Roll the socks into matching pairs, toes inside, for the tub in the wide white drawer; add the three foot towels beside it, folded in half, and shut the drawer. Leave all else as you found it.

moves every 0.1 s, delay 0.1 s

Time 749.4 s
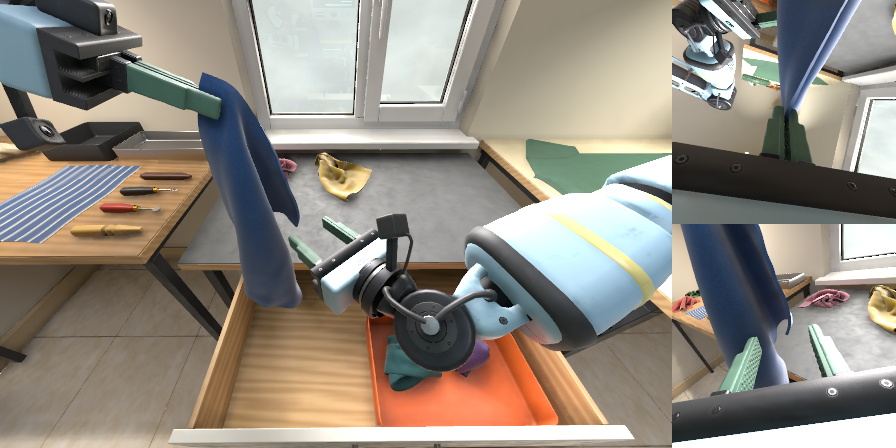C543 R487560315434510575575500566054e589517288 L466513316588544519478500598002e368524259 E500543

hold
hold
hold
hold
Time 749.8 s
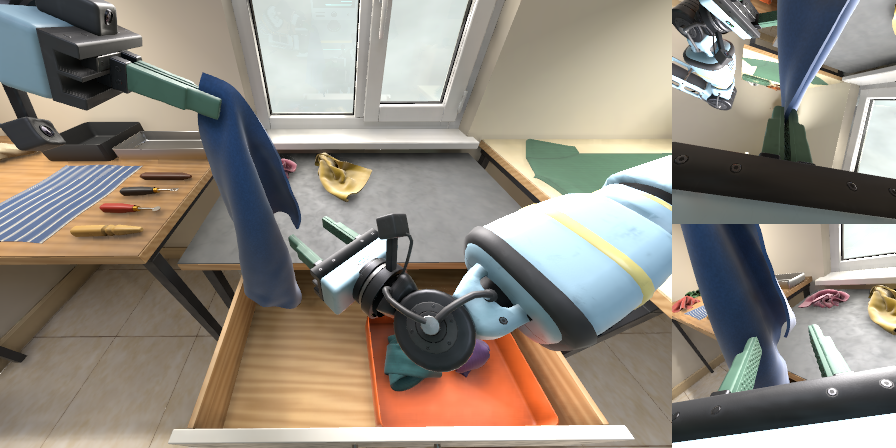C543 R487560315434510575575500566054e589517288 L466513316588544519478500598002e368524259 E500543

hold
hold
hold
hold
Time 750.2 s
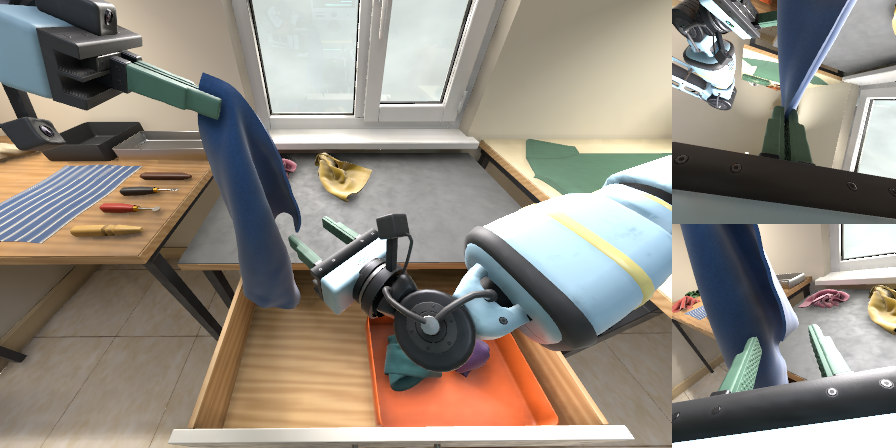C543 R487560315434510575575500566054e589517288 L466513316588544519478500598002e368524259 E500543

hold
hold
hold
hold
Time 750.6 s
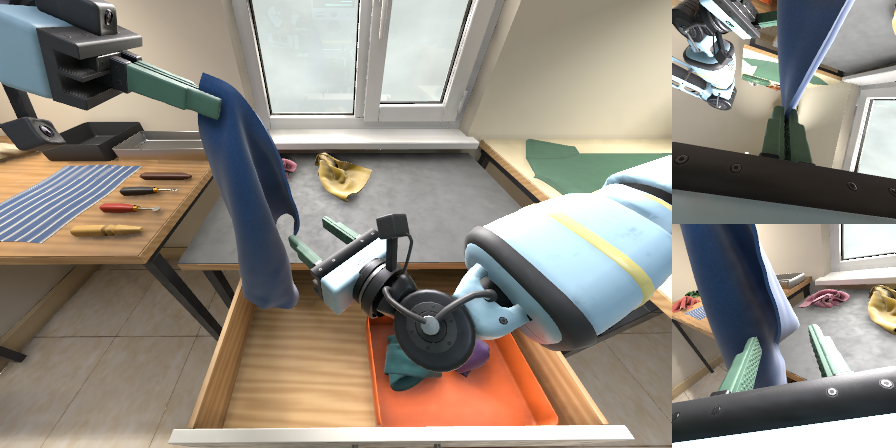C543 R487560315434510575575500566054e589517288 L466513316588544519478500598002e368524259 E500543

hold
hold
hold
hold
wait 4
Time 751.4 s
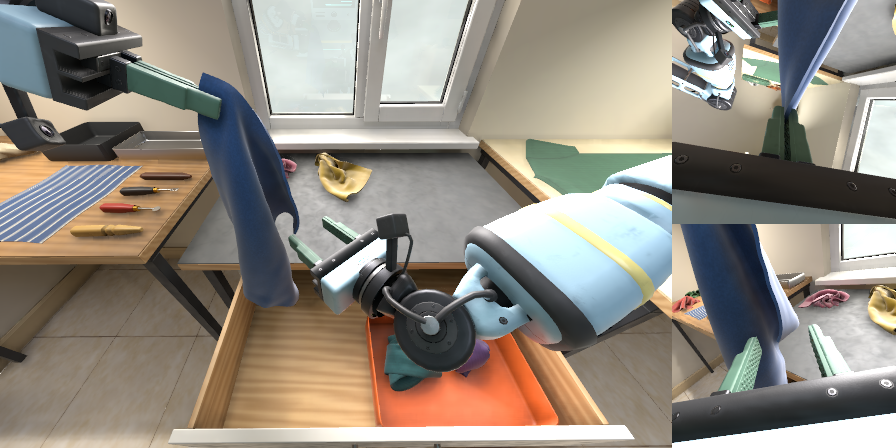C543 R487560315434510575575500566054e589517288 L466513316588544519478500598002e368524259 E500543

hold
hold
hold
hold
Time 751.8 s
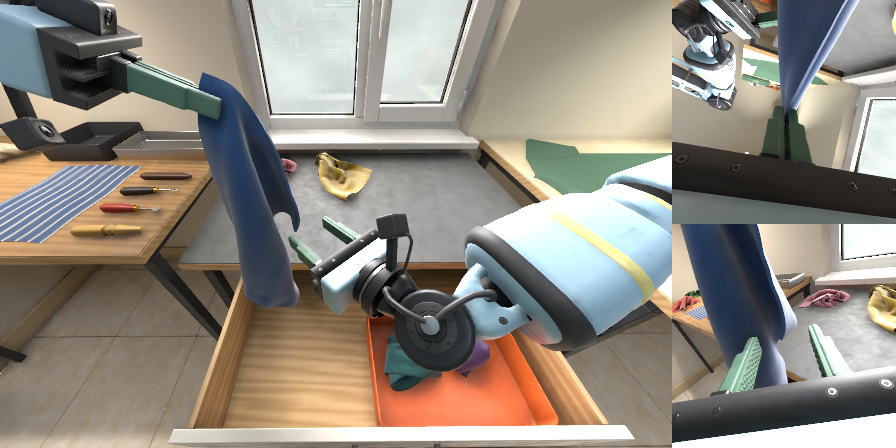C543 R487560315434510575575500566054e589517288 L466513316588544519478500598002e368524259 E500543

hold
hold
hold
hold
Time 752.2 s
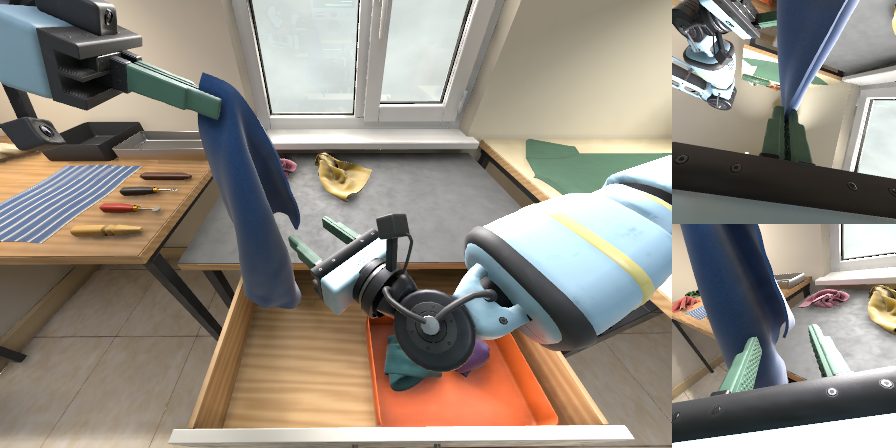C543 R487560315434510575575500566054e589517288 L466513316588544519478500598002e368524259 E500543

hold
hold
hold
hold
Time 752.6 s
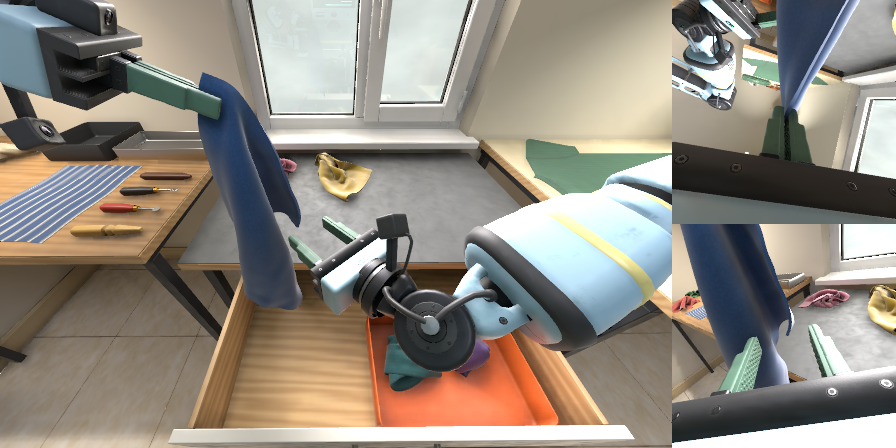C543 R487560315434510575575500566054e589517288 L466513316588544519478500598002e368524259 E500543

hold
hold
hold
hold
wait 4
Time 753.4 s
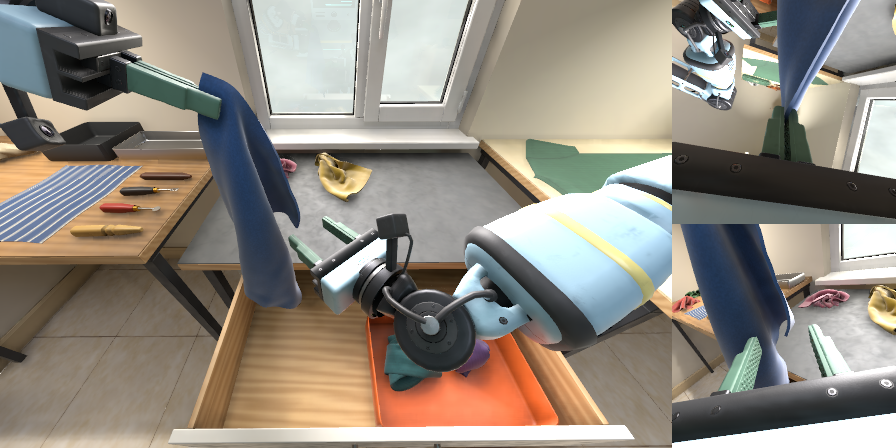C543 R487560315434510575575500566054e589517288 L466513316588544519478500598002e368524259 E500543

hold
hold
hold
hold
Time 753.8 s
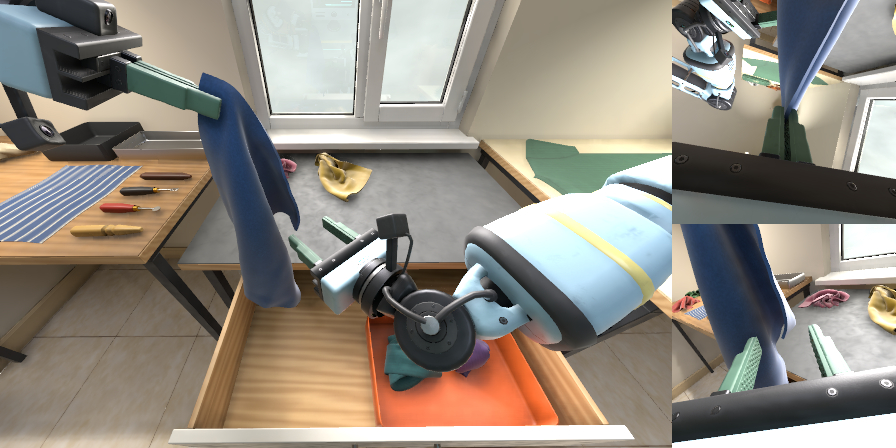C543 R487560315434510575575500566054e589517288 L466513316588544519478500598002e368524259 E500543

hold
hold
hold
hold
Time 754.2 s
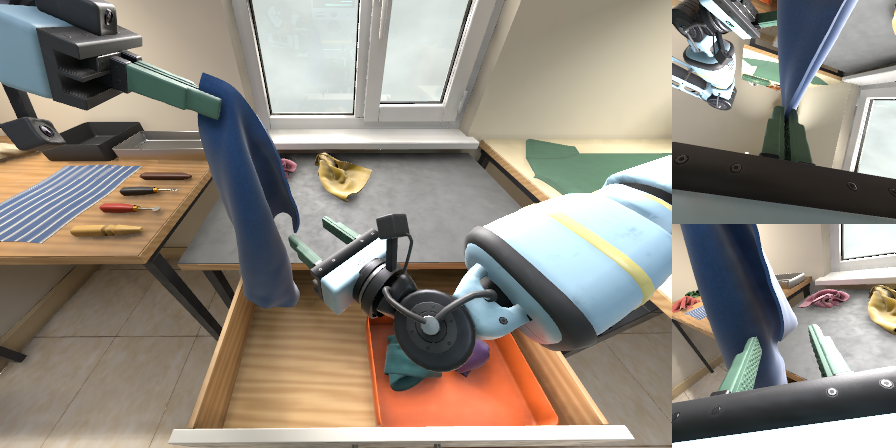C543 R487560315434510575575500566054e589517288 L466513316588544519478500598002e368524259 E500543

hold
hold
hold
hold
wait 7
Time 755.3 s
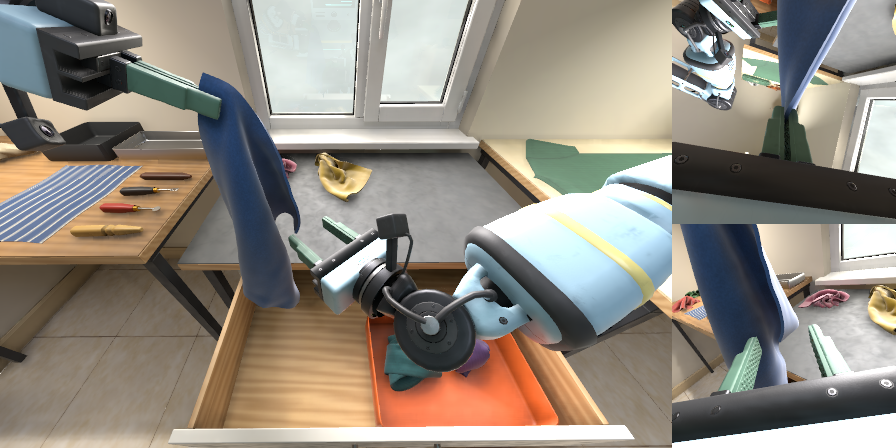C543 R487560315434510575575500566054e589517288 L466513316588544519478500598002e368524259 E500543

hold
hold
hold
hold
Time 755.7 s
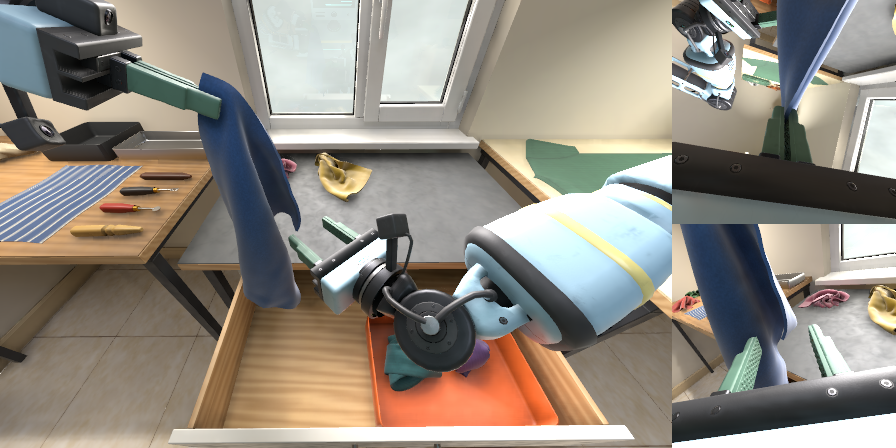C543 R487560315434510575575500566054e589517288 L466513316588544519478500598002e368524259 E500543

hold
hold
hold
hold
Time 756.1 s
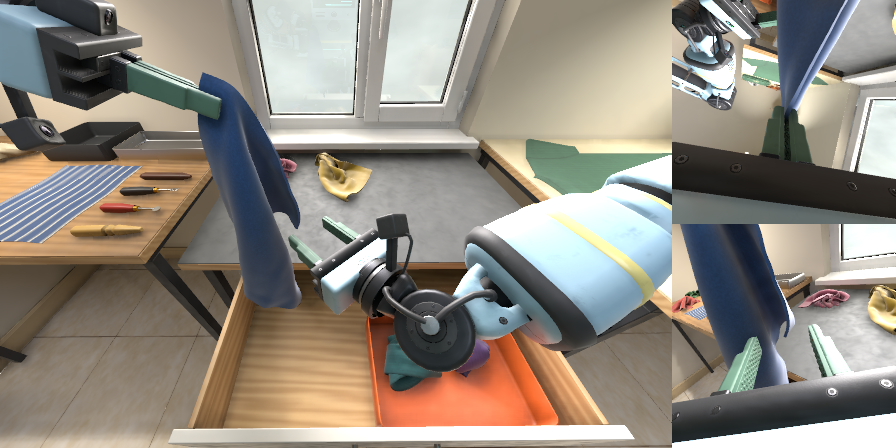C543 R487560315434510575575500566054e589517288 L466513316588544519478500598002e368524259 E500543

hold
hold
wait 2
R494501507500500500496
R488502515500500500491
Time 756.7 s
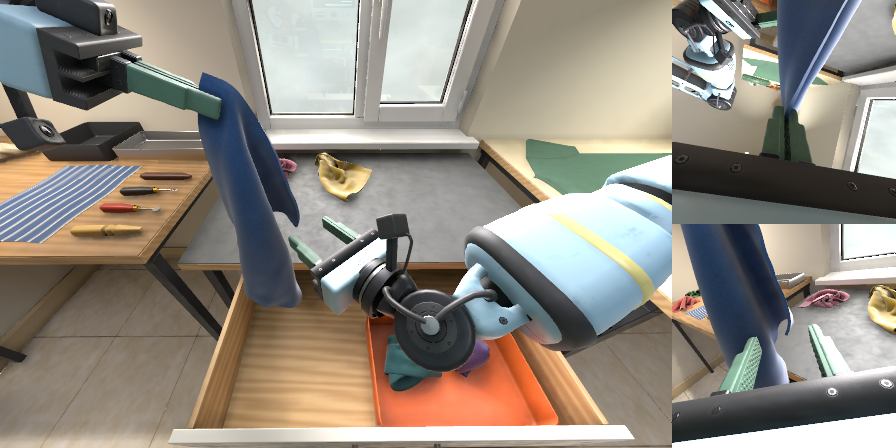C543 R487560315434510575575500566052e589517288 L466513316588544519478500598002e368524259 E500543

R485502518 L499500500
R486502517499500500493e487498503
R489502513
R492502510500500500487
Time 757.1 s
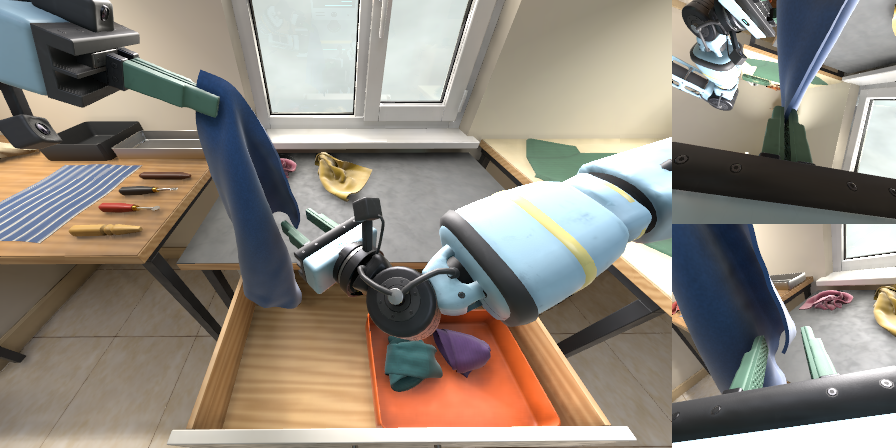C543 R481560322434510575575501566038e584516290 L466512316588544519478500598002e368524259 E500543

R495500507
R497501505
hold
hold
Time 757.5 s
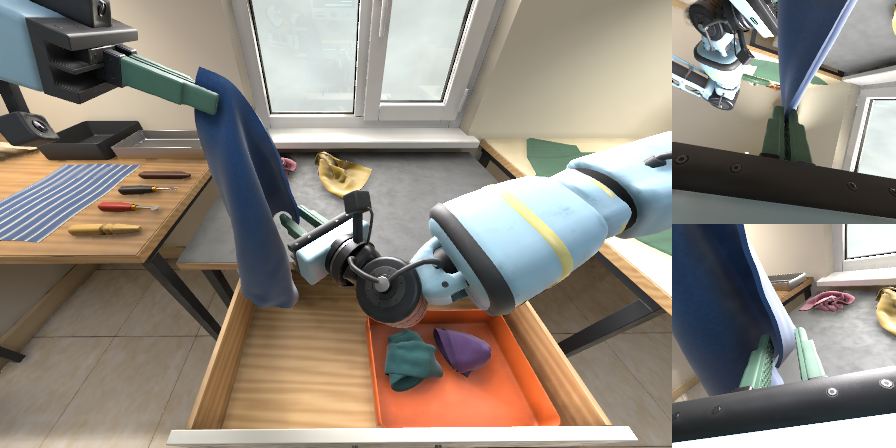C543 R478560325434510575575500566025e582517290 L466512316588544519478500598002e368524259 E500543

R500500500500500500487
hold
hold
hold
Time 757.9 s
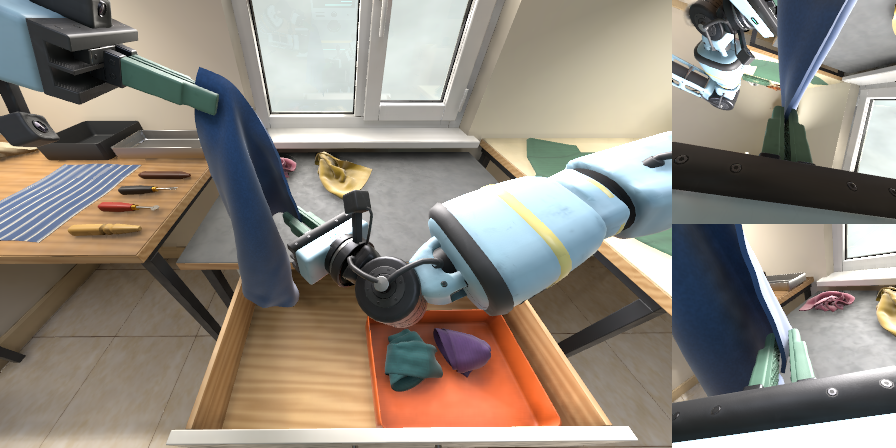C543 R478560325434510575575500566012e582517291 L466512316588544519478500598002e368524259 E500543

hold
hold
hold
hold
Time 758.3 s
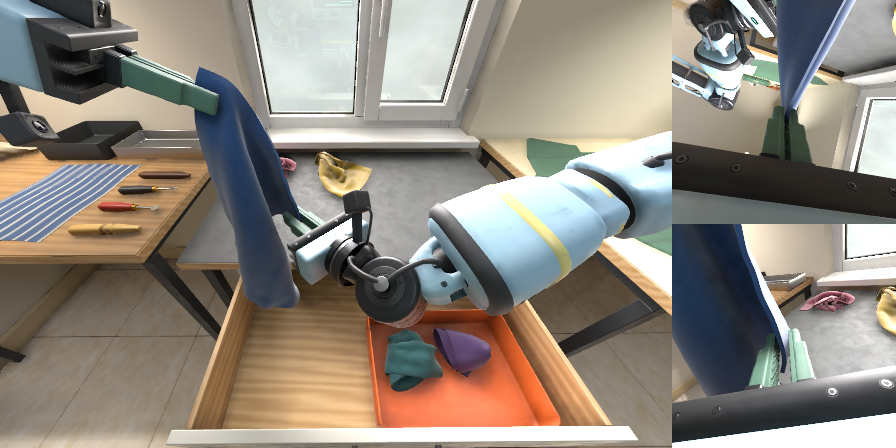C543 R478560325434510575575500566012e582517291 L466512316588544519478500598002e368524259 E500543

hold
hold
hold
hold
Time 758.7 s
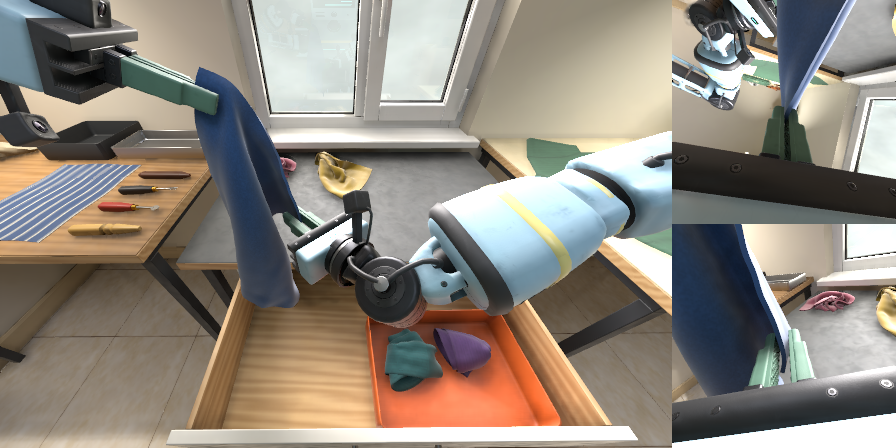C543 R478560325434510575575500566012e582517291 L466512316588544519478500598002e368524259 E500543

hold
hold
hold
hold
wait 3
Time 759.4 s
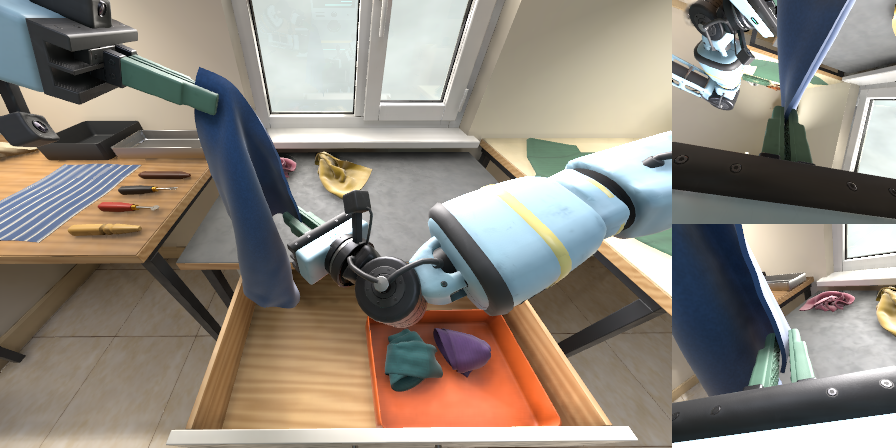C543 R478560325434510575575500566012e582517291 L466512316588544519478500598002e368524259 E500543

hold
hold
hold
hold
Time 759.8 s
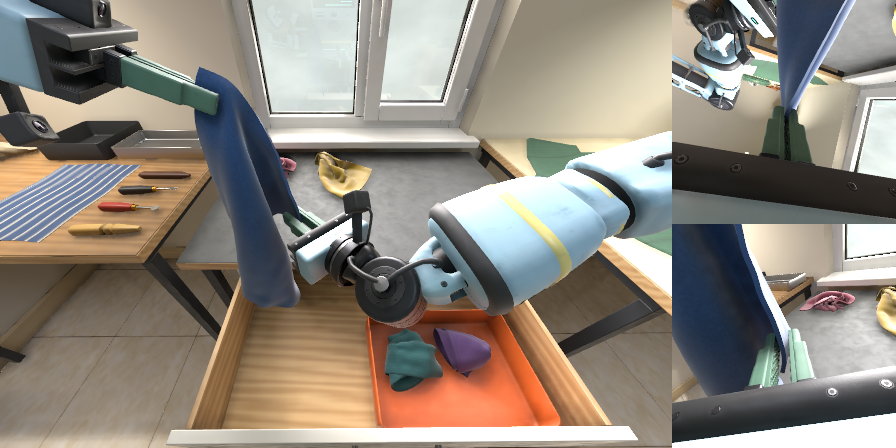C543 R478560325434510575575500566012e582517291 L466512316588544519478500598002e368524259 E500543

hold
hold
hold
hold
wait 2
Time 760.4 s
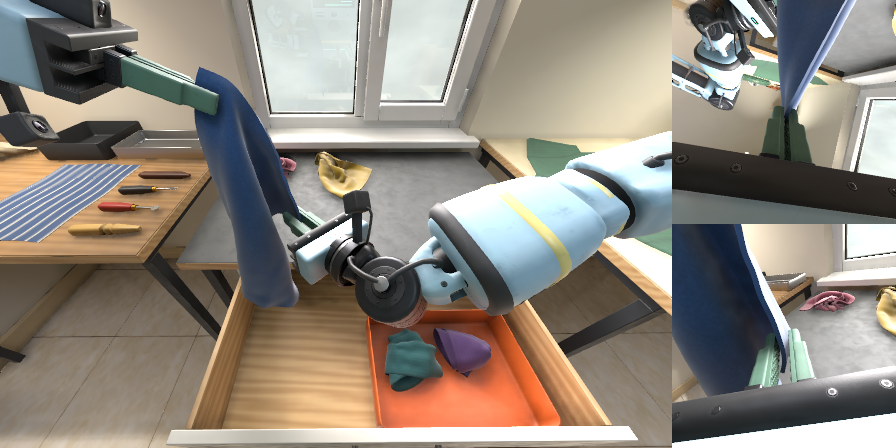C543 R478560325434510575575500566012e582517291 L466512316588544519478500598002e368524259 E500543

hold
hold
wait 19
R500500500500500500494
R500500500500500500494
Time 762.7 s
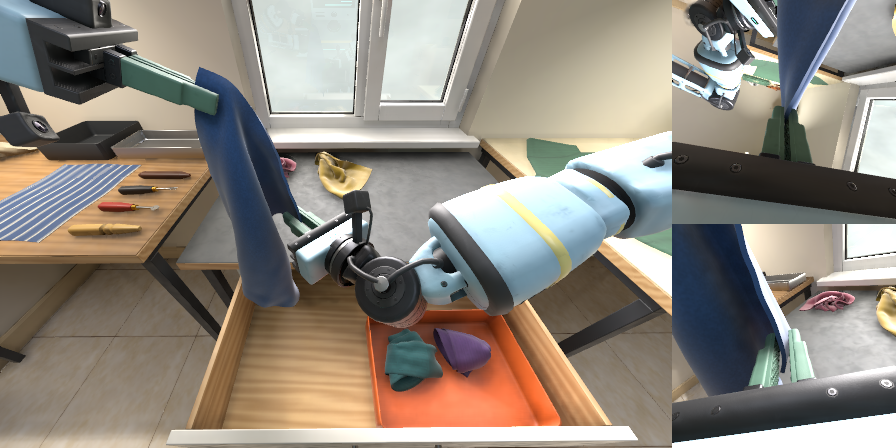C543 R478560325434510575575500566012e582517291 L466512316588544519478500598002e368524259 E500543

hold
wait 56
R500500500500500500497
hold
hold
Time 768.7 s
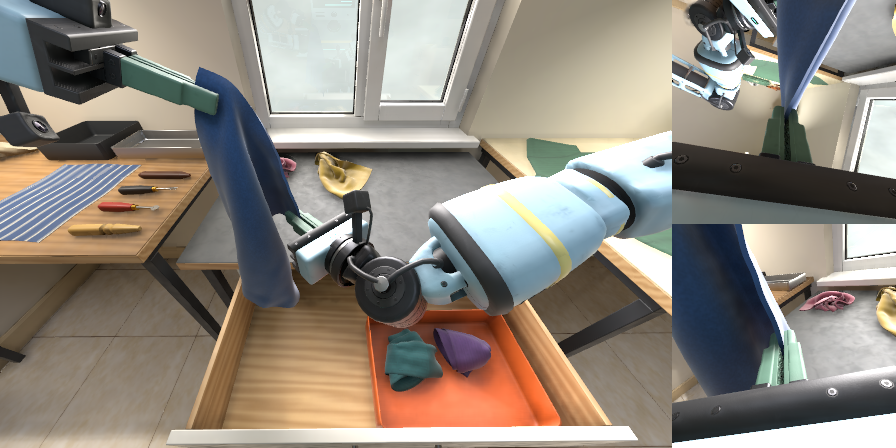C543 R478560325434510575575500566003e582517291 L466512316588544519478500598002e368524259 E500543

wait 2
R501500498499498501500 L500502499
R502500496497496503500 L499504497
R503499494496494504500 L498506496500501500500
R503499494495493504500 L498508494
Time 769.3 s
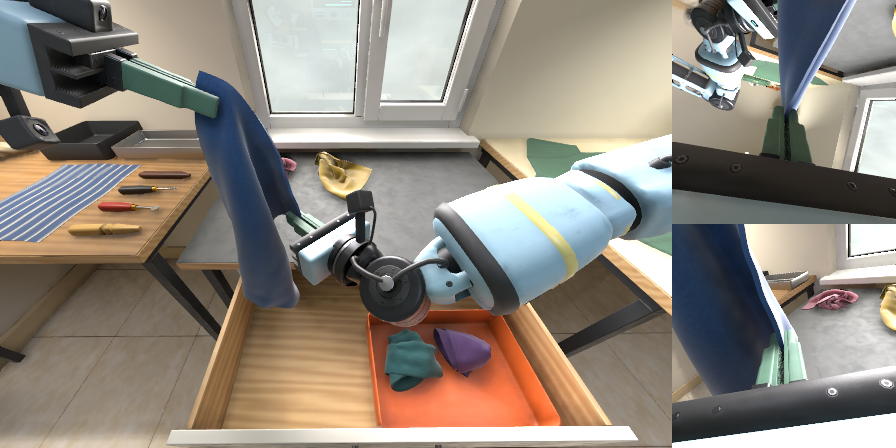C543 R479560324431510572572504569003e586518290 L466513315588544519478500598002e367525258 E500543

R503500494495493504500 L498510493500502500500
R503500493495493504500 L497510493
R504499493495492504500 L497511493500502500500
R505499493495492504500 L497511493
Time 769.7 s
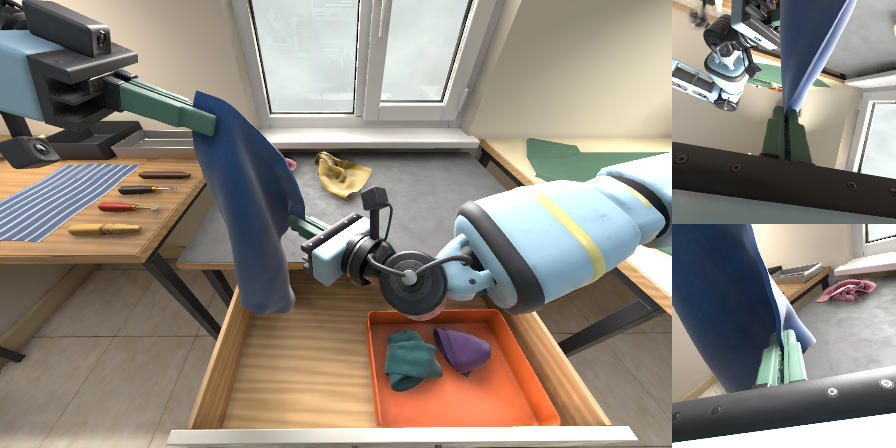C543 R480560321424511565565513575003e591520288 L465517312588544518480500598002e366527256 E500543

R505500492495492503500 L497511493e494502491
R504500491495491503500 L497511493500501500500
R504499491495491502500 L497511492500502500500
R505501492495491501500 L497512493
